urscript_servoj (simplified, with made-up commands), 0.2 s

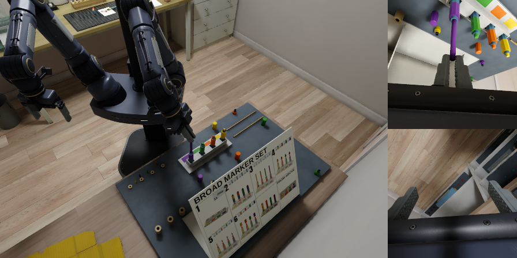R joints -29 8 -16 101 -18 78 18, 390 -201 1077, 0 0 -100, 0 100 0, 110. L joints -74 38 -92 108 -10 53 67, 417 321 1056, 14 48 -87, -96 28 0, 8. Torso joints 495. Base. Camera 905 366 1726, -62 -4 -78, -9 100 2
right: servoj([-0.5071, 0.1324, -0.2707, 1.7541, -0.3124, 1.3564, 0.3190])
right: rq_move(0)
left: servoj([-1.2993, 0.6610, -1.5973, 1.8819, -0.1683, 0.9165, 1.1623])
left: rq_move(236)
set_torso([0.495])
set_base([0.000, 0.000, 0.0000])

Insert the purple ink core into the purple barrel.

left: servoj([-1.2797, 0.6702, -1.5786, 1.9000, -0.1622, 0.8871, 1.1685])
left: rq_move(239)
set_base([0.000, 0.000, -0.0002])
